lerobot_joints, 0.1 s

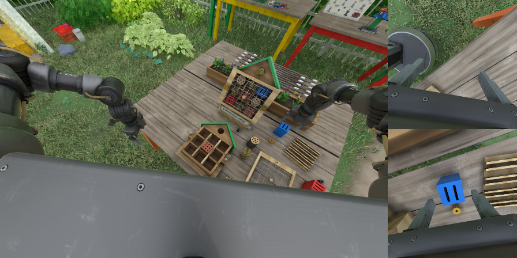R joints 81 39 -125 51 -52 19 -33, 578 -510 110, 0 0 -100, -60 -80 0, 74. L joints 88 48 -123 121 -60 -17 72, 390 325 160, 0 -1 -100, 100 7 0, 110. Torso joints 839. Base. Camera 115 8 777, 48 6 -88, 12 -99 0
{"right_j1.pos": 80.8, "right_j2.pos": 39.3, "right_j3.pos": -125.3, "right_j4.pos": 50.7, "right_j5.pos": -52.1, "right_j6.pos": 18.7, "right_j7.pos": -32.7, "right_grip.pos": 67, "left_j1.pos": 88.4, "left_j2.pos": 48.2, "left_j3.pos": -122.7, "left_j4.pos": 120.8, "left_j5.pos": -60.3, "left_j6.pos": -17.4, "left_j7.pos": 72.0, "left_grip.pos": 100, "t1.pos": 839.5, "forward.pos": 0.0, "left.pos": 0.0, "turn_left.pos": 0.0}

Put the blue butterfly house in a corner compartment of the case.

{"right_j1.pos": 78.0, "right_j2.pos": 37.4, "right_j3.pos": -125.4, "right_j4.pos": 47.0, "right_j5.pos": -50.4, "right_j6.pos": 19.7, "right_j7.pos": -33.0, "right_grip.pos": 67, "left_j1.pos": 88.4, "left_j2.pos": 48.2, "left_j3.pos": -122.7, "left_j4.pos": 120.7, "left_j5.pos": -60.2, "left_j6.pos": -17.3, "left_j7.pos": 72.0, "left_grip.pos": 100, "t1.pos": 839.4, "forward.pos": -0.1, "left.pos": 0.0, "turn_left.pos": 0.0}
